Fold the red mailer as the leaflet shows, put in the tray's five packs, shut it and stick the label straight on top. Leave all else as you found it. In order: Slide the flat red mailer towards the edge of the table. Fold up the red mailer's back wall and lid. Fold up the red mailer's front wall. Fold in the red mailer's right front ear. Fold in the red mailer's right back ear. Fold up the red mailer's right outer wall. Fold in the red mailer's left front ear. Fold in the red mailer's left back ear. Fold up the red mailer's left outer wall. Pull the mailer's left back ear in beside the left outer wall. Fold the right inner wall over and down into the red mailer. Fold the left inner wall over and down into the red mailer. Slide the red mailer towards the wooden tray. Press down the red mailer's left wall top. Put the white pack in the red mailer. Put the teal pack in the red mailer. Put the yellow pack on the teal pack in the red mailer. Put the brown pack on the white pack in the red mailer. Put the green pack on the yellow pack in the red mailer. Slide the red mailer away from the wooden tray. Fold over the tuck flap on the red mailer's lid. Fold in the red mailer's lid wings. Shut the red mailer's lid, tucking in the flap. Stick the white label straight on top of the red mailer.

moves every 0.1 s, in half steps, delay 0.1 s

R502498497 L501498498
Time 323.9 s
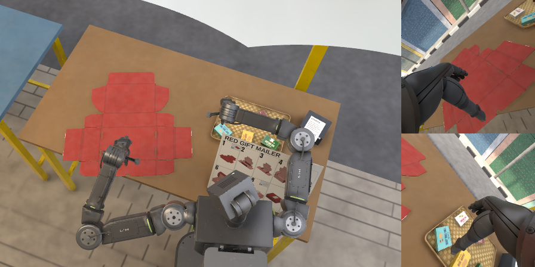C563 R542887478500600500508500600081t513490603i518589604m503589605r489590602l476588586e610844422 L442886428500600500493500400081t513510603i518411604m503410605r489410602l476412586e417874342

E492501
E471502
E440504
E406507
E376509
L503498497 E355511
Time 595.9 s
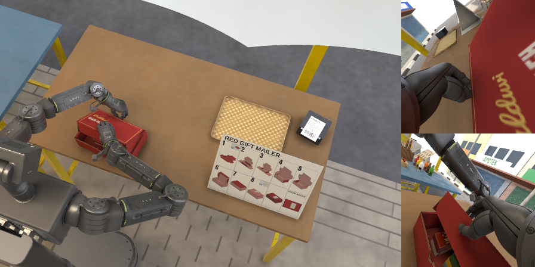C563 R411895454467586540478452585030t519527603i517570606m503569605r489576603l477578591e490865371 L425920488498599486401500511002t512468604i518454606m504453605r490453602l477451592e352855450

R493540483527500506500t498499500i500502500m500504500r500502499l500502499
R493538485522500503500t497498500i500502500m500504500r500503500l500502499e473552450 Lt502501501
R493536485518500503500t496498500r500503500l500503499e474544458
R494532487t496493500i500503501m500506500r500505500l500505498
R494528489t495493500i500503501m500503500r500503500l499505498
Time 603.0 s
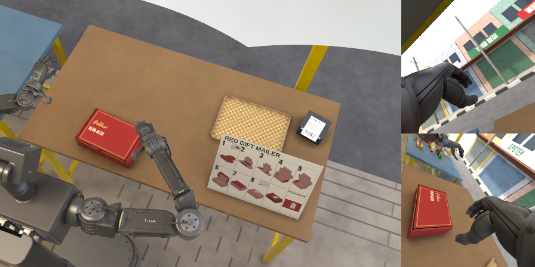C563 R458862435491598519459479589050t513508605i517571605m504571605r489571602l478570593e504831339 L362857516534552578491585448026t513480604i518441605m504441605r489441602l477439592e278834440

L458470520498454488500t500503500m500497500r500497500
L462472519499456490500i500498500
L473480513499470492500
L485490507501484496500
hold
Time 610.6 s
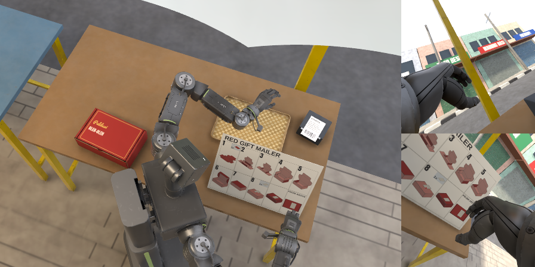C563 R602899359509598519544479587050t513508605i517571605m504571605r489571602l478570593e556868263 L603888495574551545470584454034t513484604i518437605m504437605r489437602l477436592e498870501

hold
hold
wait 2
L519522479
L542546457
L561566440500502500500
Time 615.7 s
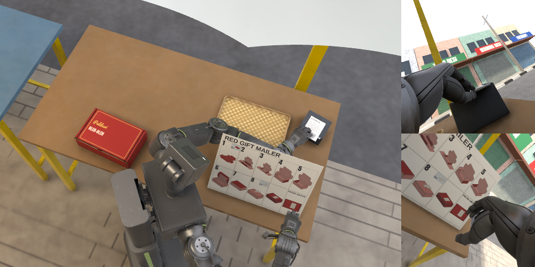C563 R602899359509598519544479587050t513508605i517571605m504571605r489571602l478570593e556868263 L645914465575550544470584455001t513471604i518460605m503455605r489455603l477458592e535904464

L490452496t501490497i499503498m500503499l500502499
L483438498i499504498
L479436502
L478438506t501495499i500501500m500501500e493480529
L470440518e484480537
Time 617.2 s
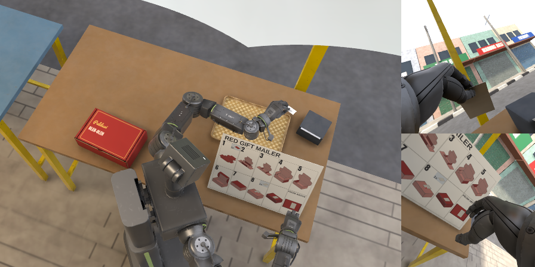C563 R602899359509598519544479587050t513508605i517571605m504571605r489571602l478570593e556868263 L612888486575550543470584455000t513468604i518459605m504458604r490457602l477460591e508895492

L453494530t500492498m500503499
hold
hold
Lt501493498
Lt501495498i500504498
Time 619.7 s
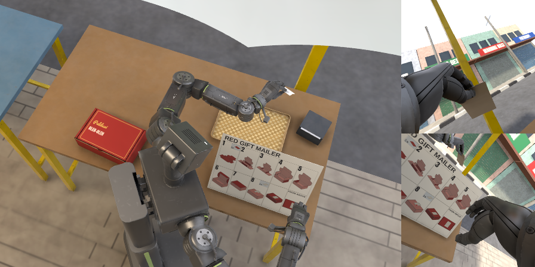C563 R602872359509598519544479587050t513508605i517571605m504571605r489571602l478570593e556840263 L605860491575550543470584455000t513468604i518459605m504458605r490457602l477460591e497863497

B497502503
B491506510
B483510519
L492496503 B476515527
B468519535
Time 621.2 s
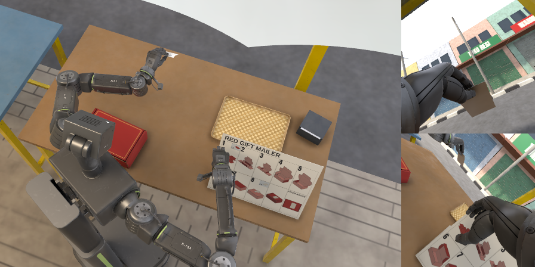C563 R526871416500598521501479598050t513508605i517571605m504571605r489571602l478570593e529840307 L472860535548550572493584446000t513468604i518459605m504458605r490457602l477460591e379863495

B440534566
B444532562
B449529557
B454527550
R504500497 B460524544
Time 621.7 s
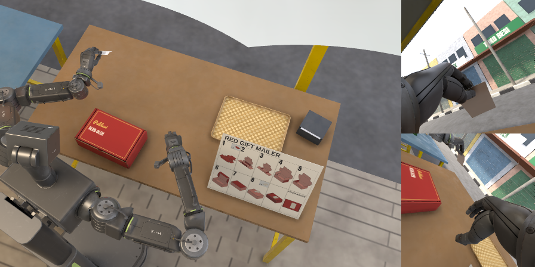C563 R482871430496598520479479596050t513508605i517571605m504571605r489571602l478570593e509840325 L402860534531550581505584446000t513468604i518459605m504458605r490457602l477460591e319863474

B466520537
B474515529
B482511520
B490507511
hold
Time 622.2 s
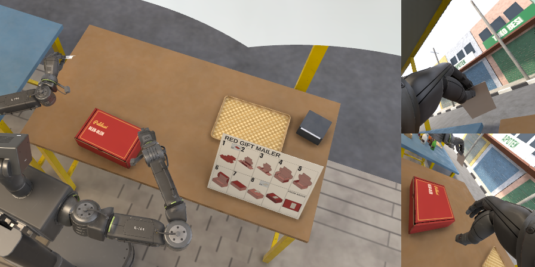C563 R459871433494598520469479593050t513508605i517571605m504571605r489571602l478570593e496840333 L368860528522550584511584447000t513468604i518459605m504458605r490457602l477460591e290863457

hold
hold
hold
hold
hold
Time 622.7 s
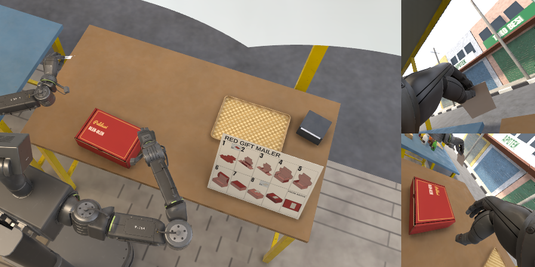C563 R459872433493598520469479593050t513508605i517571605m504571605r489571602l478570593e495840333 L368860528522550584511584447000t513468604i518459605m504458605r490457602l477460591e288863456

hold
hold
E499501
E484510
E457527
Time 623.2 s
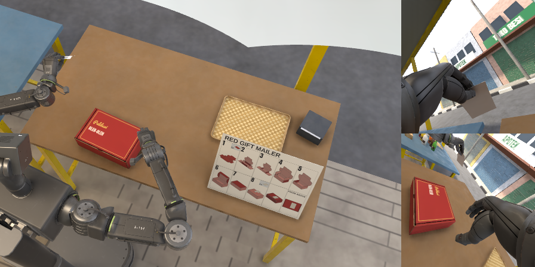C563 R459872433493598520469479593050t513508605i517571605m504571605r489571602l478570593e495840333 L368860528522550584511584447000t513468604i518459605m504458605r490457602l477460591e288863456

E428546
E413556
E421551
E447534
hold
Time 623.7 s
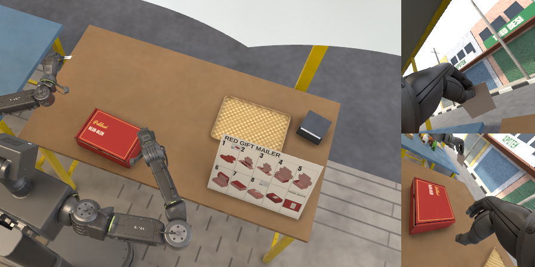C563 R459872433493598520469479593050t513508605i517571605m504571605r489571602l478570593e495840333 L368860528522550584511584447000t513468604i518459605m504458605r490457602l477460591e288863456

hold
hold
hold
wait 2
R494520516496486497500t500502500i500497500m500497500r500497500 L521494461504514498500
R490540534493472495500t500506500i500492500m500495500r500495500l499498499 L545488423505528497500
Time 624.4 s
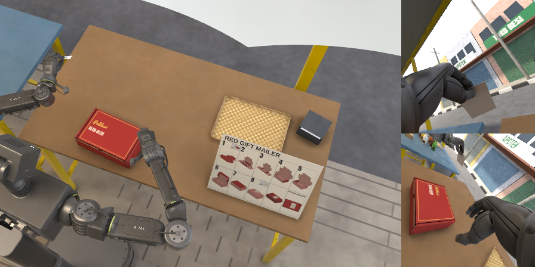C563 R459872433493598520469479593050t513508605i517571605m504571605r489571602l478570593e495840333 L368860527522550584511584447000t513468604i518459605m504458605r490457602l477460591e288863456

R488558548492462493500t500509500i500495500m500495500r500495500l499494499 L564486394507540497500
R487562553492458493500t500506500i500494500m500493500r500493500 L571484389507542497500t502494499m500503498e493504495
R487562553492458493500t500508500i500495500m500490500r500490500l500493499 L572486386509542496500t502493498m500504498e501508497
R487562551490458494500i500493500m500493500r500493500l500492499 L571486384510540493500t502492498i499505499e509512500
R487562551490458494500t500510500i500489500m500495500r500494500 L571492384512540492500e517524499
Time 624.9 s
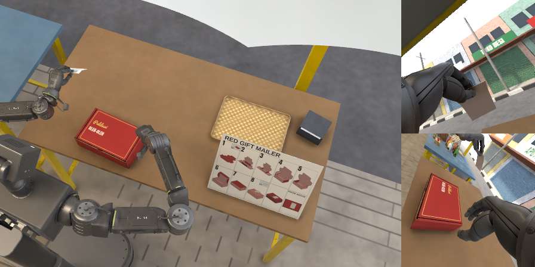C563 R457884443493599511443487581029t513518605i517561605m504559605r489560602l477561592e496846348 L383857506545545577499587450000t514468604i518459605m504459604r490457602l477460591e286864454

R485562552492458493500t500505500i500495500m500495500r500495500l500495500 L571496384514540491500i499506498e523530498
R485562552492458493500t500505500i500494500m500495500r500495500l500495500 L572500386515536490500t501492497i499507497e533540500
R486558549492462493500t500506500i500494500m500495500r500495500l500495500 L574502385516534488500e547546500
R490540534495474494500m500495500r500495500l500495500 L573502383516528488500e560554500
Rt500505500i500495500m500495500r500495500l500496500 L572508386516524488500e570560493
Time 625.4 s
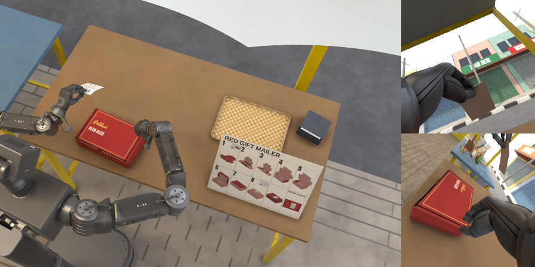C563 R454898454496600502420495560010t513528605i517550606m504552606r489552602l477552592e492853367 L399856481566533567493592461000t514469604i519460605m504459604r490457602l477460591e292871454

R496504502501496497500t500506498i500497499m500498499r500496500 L563536399516518488500e560564482
Rt501515494i500491497m500496498 L550572419515512489500e545566469
Rt499500500i500499500m499498500 L539604437515508489500e534566459
Rt500496502i500502501 L531620450515504490500t501492498i498505498e530566457
R500498500m500500501 L530626452517500490500t500494498m500502499e535566452
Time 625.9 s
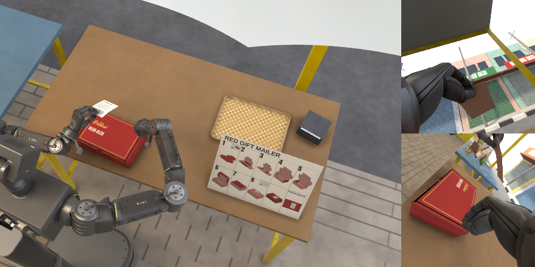C563 R454899455497600502418496557000t512535604i517546605m503547605r489547602l477549592e491854371 L411868463575520563498596472000t514469604i519460605m504459604r490457602l477460591e303885450

Rt500498500i500501500 L529626450518498491500e538574435
L529626450516496492500i500505498e541580414
L528624451515494495500e539578401
L519602465506496499500e529556422
L508578480495498504500e517532452
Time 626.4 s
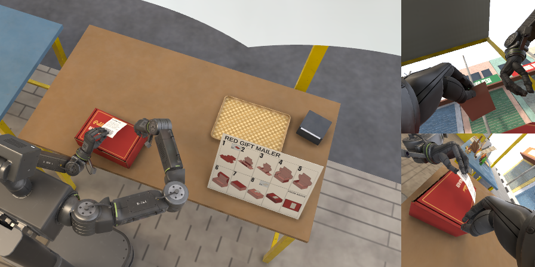C563 R454899455497600502418496558002t512532604i517547605m504547605r489547602l477549592e491854371 L417895453574507567505599484000t513469604i518460605m503459604r490457602l477460591e311901435

L500554496484500508500
L497542499477500511500
L497534499471500514500
L497526499472500516500
L497516499480500509500
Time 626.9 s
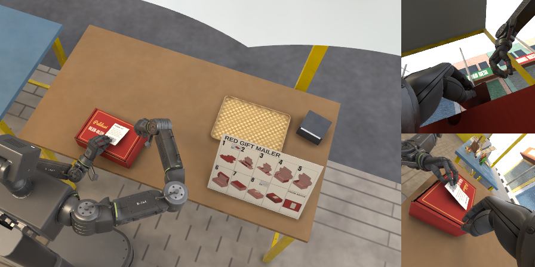C563 R454899455497600502418496558002t512532604i517547605m504547605r489547602l477549592e491854371 L418907452573521565498596471000t513469604i518460605m503459604r490457602l477460591e312905427

L499508498489500505500
hold
hold
hold
R468506513
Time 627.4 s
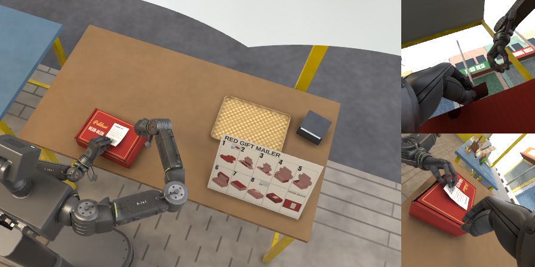C563 R454899455497600502418496558002t512532604i517547605m504547605r489547602l477549592e491854371 L418909452572528563495593464000t513469604i518460605m503459604r490457602l477460591e311906426

R440516528
R416522542500498500500
R411524545
R411522545e464514564
R412524542e463508562
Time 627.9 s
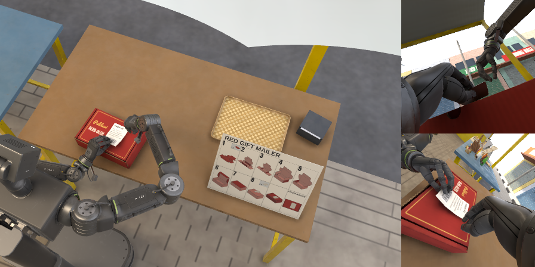C563 R441903462497600501418497557002t512532604i517547605m504547605r489547602l477549592e487857379 L418909452572528563495593464000t513469604i518460605m503459604r490457602l477460591e311906426

R417534540e460514559
R425546534
R450544522
R476534509
R494522501
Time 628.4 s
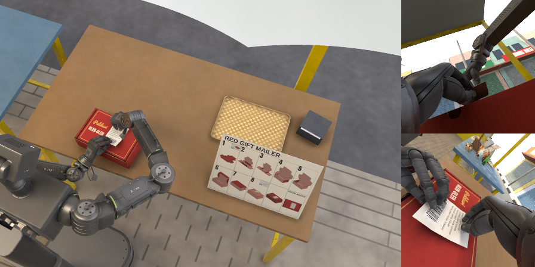C563 R426911470497600501418497557002t512532604i517547605m504547605r489547602l477549592e479861391 L418909452572528563495593464000t513469604i518460605m503459604r490457602l477460591e311906426

R499516498 Lt500495499i499503499
L499496498t500498500i500501500m500501500
R499512498t500500501 L497494499t501500500i500499500m500500499r500499500
L498494501t501501499i501497500m500499499r500498500l500498500
L498496501498500501500t501502499i501494501m500498499r500497500l500497500
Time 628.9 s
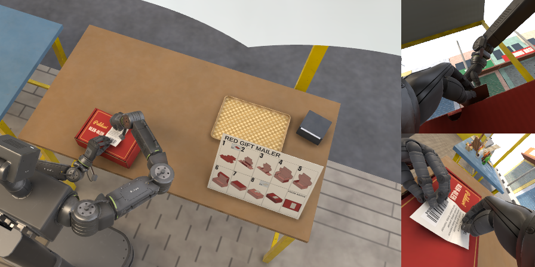C563 R426912470497600502418496557002t513532604i517547605m504547605r489547602l477549592e478862391 L418908452572528563495593465000t513471605i518461605m503459604r490457602l477460591e311906426

L497496499486498507500t501502499i501493501m500497500r500497500l500497500
R499514498500498500500 L496496497473498513500t501505500i501490500m500492501r500493500l499493500
L496496495462500518500t501506500i500488501m500490501r500492500l499490500
Rt499498501 L494496492459500520500t500506500i500488500m500492501r500493500
L491496486460502519500t501504500i499494500l499493500e491500495
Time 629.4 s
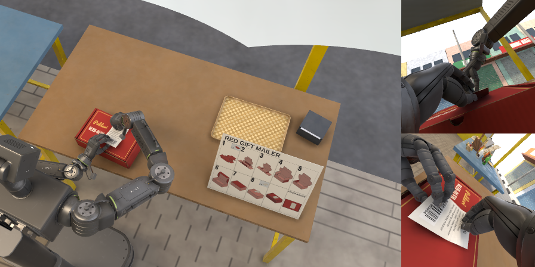C563 R426912470497600502418496557001t514533604i517547605m504547605r489547602l477549592e478862391 L418908452569543558488586451016t512478604i519450606m503449604r490448602l476450591e310906425

L490496480466500516500l500496500e495498498
Rt497497500 L491496482477502511500e496498500
Rt495496500 Lt502502500
Rt494495500 L497498493t503501500
Rt494495501 Lt500497500
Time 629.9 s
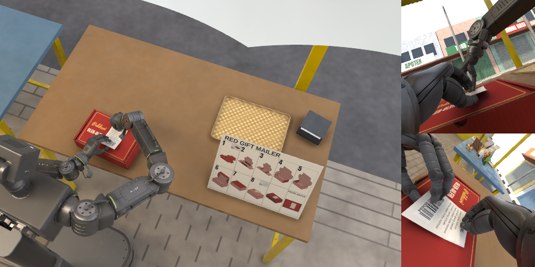C563 R425912470497600502418496556000t516534604i517547605m504546605r489547602l477549592e478862391 L416908449565559548481574435021t513480604i518446606m503447605r490446602l476445591e309906424

Rt493495501 Lt500495500
Rt493494501m499502501 Lt499496500
Rt492494501
Rt491494501
R502512499t491494501 L501502502
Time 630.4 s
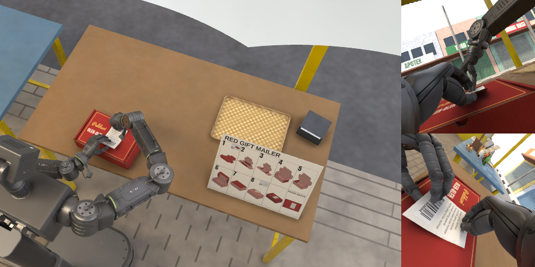C563 R425912470497600502418496556000t515534604i517546605m503545605r489547602l477549592e477862391 L416908449565559548481574435016t513476604i518446606m503447605r490446602l476445591e309906424

Rt491493501m500503501
Rt491493502i501501501
hold
Rt497500500i500498499m501500500
Rt500507497i499495498m501497499
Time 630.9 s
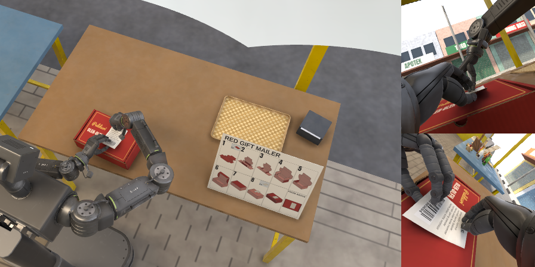C563 R425912470497600502418496556001t513534604i518547606m503548605r489547602l477549592e477862391 L417908449565559548481574435016t513475604i518446606m503447605r490446602l476445591e309906424

Rt500507497
Rt499504499i500498500 L497498495
Rt499504499i500498499 L490496485
L483494473
Rt499502499i500500499 L476490463
